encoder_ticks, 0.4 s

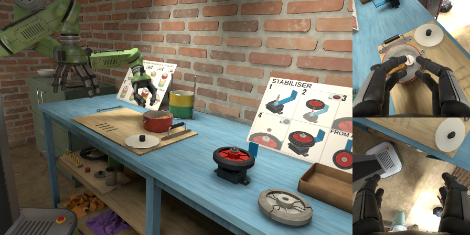R joints -13 -54 96 77 109 163 142, 368 -122 219, 2 4 -100, 93 -38 1, 126, tips 18 -74 147, 18 74 147, -18 74 147, -18 -74 147. L joints 11 -9 63 43 72 -100 35, 591 131 126, 32 -60 -73, -94 -32 -15, 17, tips 18 17 147, 18 -17 146, -18 -17 147, -18 17 146. Torso joints 743. Base. Camera 687 -965 396, 3 95 -29, 100 -2 4
1901,1438,3143,2927,3283,3908,3669,126,18,-74,147,18,74,147,-18,74,147,-18,-74,147,2174,1941,2761,2541,2868,909,2446,17,18,17,147,18,-17,146,-18,-17,147,-18,17,146,743,0,0,2048

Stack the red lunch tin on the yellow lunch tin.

1901,1438,3143,2927,3282,3908,3669,126,18,-74,147,18,74,147,-18,74,147,-18,-74,147,2167,1983,2740,2494,2924,827,2388,18,18,16,146,18,-17,146,-18,-17,147,-18,17,146,743,0,0,2048
